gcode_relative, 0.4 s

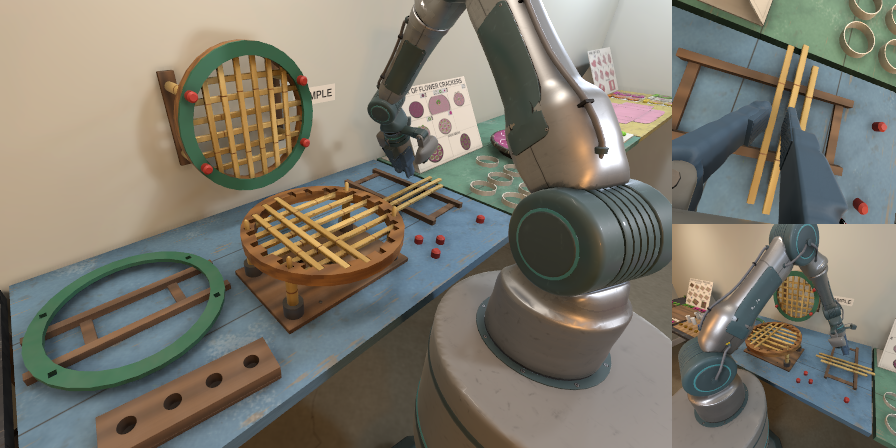R 598 -266 94, 7 -49 -87, -99 -17 1, 18. Base. Camera -91 427 516, 71 -45 -54, -53 -85 0

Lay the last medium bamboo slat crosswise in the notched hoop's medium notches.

G91 G1 X0.4 Y-0.6 Z-3.5
